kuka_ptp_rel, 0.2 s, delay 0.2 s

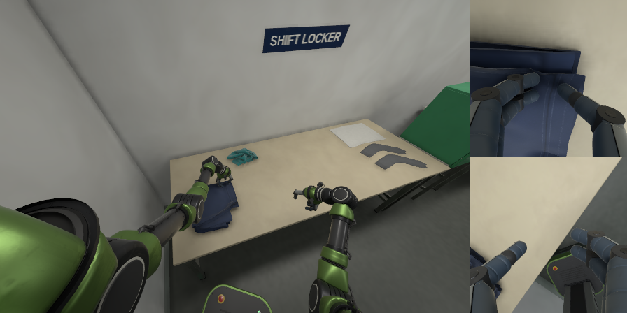R joints 11 12 98 49 -88 107, 597 -209 992, 22 14 -97, -36 -91 -21, 54, tips 0 -36 146, 12 35 147, -12 35 147. L joints 9 36 41 41 -66 99, 691 248 854, 0 -1 -100, 52 -85 1, 22, tips 0 20 146, 12 -19 147, -12 -19 147. Torso joints 727. Base. Head 15 45. Camera 113 20 1736, 68 18 -71, 26 -97 0

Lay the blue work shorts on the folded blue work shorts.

R: GRIP(54.4)
L: PTP_REL {A1 0.34, A2 1.50, A3 -2.72, A4 0.44, A5 0.86, A6 -1.04}
L: GRIP(20.6)
